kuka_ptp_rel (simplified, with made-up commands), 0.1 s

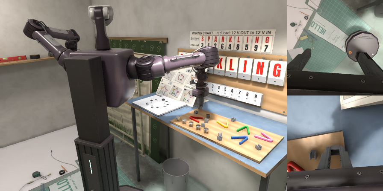R joints 111 66 -127 90 -72 8 -125, 472 -439 50, 0 0 -100, 84 -54 0, 19. L joints 16 135 -18 115 -72 40 108, 328 462 271, 0 0 -100, 0 -100 0, 110. Torso joints 742. Base. Camera -777 -601 571, 86 40 -33, 40 -91 -5

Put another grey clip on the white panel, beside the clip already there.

R: PTP_REL {A1 0.69, A2 -1.08, A3 0.69, A4 0.43, A5 -1.24, A6 0.40, A7 0.08}
R: GRIP(0.1)
L: PTP_REL {A1 -0.14, A2 -0.03, A3 0.05, A4 -0.09, A5 0.02, A6 0.00, A7 -0.01}
